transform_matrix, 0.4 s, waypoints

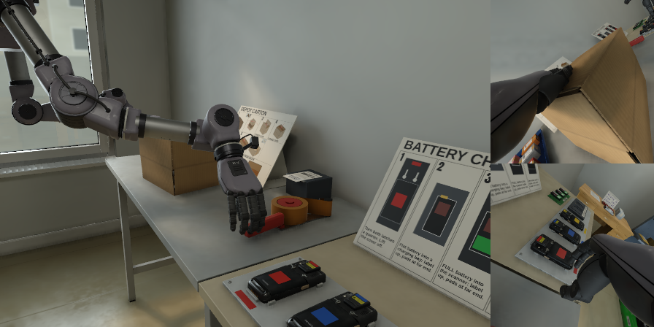R 440 -663 116, 2 1 -100, -7 -100 -1, 46, tips 15 16 124, 23 77 125, 5 77 125, -14 78 122, -35 78 109. L 495 116 146, 34 -30 -89, -67 59 -45, 30, tips 54 -104 74, 30 -143 97, 5 -153 101, -20 -144 98, -44 -122 85. Base. Camera 82 -1255 434, 49 83 -26, 86 -51 1
right matrix: 0.997 -0.070 0.017 0.440 -0.071 -0.997 0.010 -0.663 0.016 -0.011 -1.000 0.116; gripper: 0.046; thumb: 0.015 0.016 0.124; index: 0.023 0.077 0.125; middle: 0.005 0.077 0.125; ring: -0.014 0.078 0.122; little: -0.035 0.078 0.109
left matrix: -0.663 -0.668 0.339 0.495 -0.749 0.590 -0.301 0.116 0.001 -0.453 -0.891 0.146; gripper: 0.030; thumb: 0.054 -0.104 0.074; index: 0.030 -0.143 0.097; middle: 0.005 -0.153 0.101; ring: -0.020 -0.144 0.098; little: -0.044 -0.122 0.085
base: 0.000 0.000 0.000

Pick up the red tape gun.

right matrix: 0.997 -0.070 0.015 0.439 -0.070 -0.997 0.010 -0.663 0.014 -0.011 -1.000 0.115; thumb: 0.015 0.017 0.124; ring: -0.014 0.077 0.122; little: -0.034 0.078 0.109
left matrix: -0.680 -0.659 0.320 0.497 -0.733 0.611 -0.300 0.112 0.002 -0.439 -0.899 0.139; gripper: 0.027; thumb: 0.057 -0.103 0.074; index: 0.029 -0.139 0.101; middle: 0.005 -0.152 0.104; ring: -0.020 -0.142 0.100; little: -0.045 -0.122 0.085
base: -0.002 -0.007 0.021
